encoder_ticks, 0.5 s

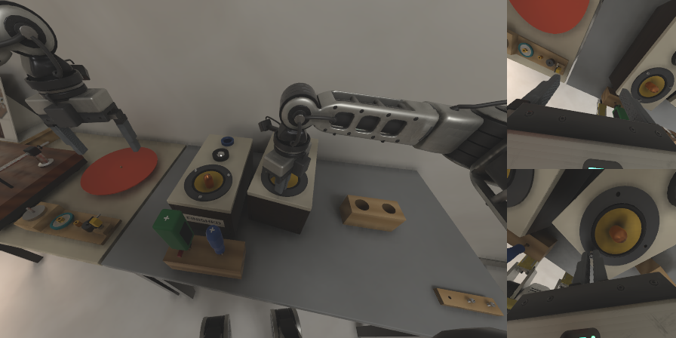R joints 83 36 -83 113 -93 93 35, 386 -101 919, 0 2 -100, 67 -74 -2, 8. L joints 109 56 -98 94 -79 96 -142, 460 300 1014, 0 0 -100, 0 -100 0, 110. Torso joints 378. Base. Head -5 45. Camera 121 -7 1254, 70 -6 -71, -9 -100 0
2996,2457,1101,3335,986,3111,2442,8,3283,2690,930,3122,1146,3145,430,110,378,0,0,2048,1991,2561

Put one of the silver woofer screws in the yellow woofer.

2984,2457,1092,3333,971,3101,2439,0,3283,2690,930,3121,1146,3145,430,110,378,0,0,2048,1990,2560
